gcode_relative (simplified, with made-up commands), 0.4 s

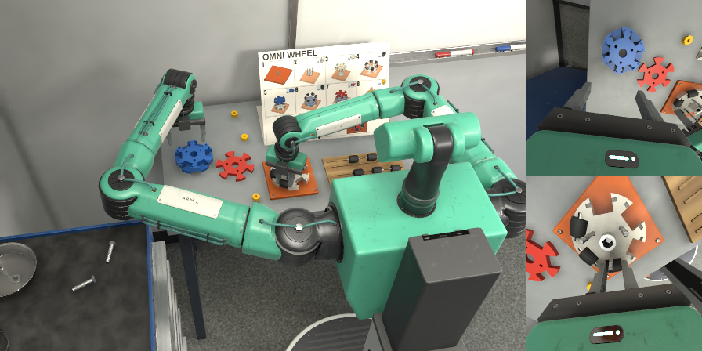R 453 194 48, 0 0 -100, -50 -87 0, 27. L 569 468 157, 0 0 -100, 0 -100 0, 85. Base. Camera -615 450 1362, 64 -11 -76, -17 -99 1

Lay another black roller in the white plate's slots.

T1 G91 G1 X0.1 Y0.3 Z1.2 A0.0 B0.0 C0.0 S42.1
